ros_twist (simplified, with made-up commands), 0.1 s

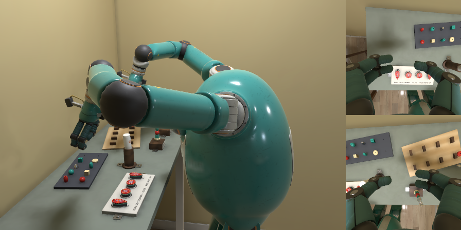R 420 -199 210, 33 3 -94, 2 -100 -3, 45, tips 0 -32 130, 12 30 131, -12 31 130. L 422 227 207, 33 -4 -94, -1 -100 4, 40, tips 0 29 129, 12 -28 131, -12 -28 131. Base. Camera -3 1073 577, 17 -94 -30, -99 -17 -1

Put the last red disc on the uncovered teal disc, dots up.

finished: true
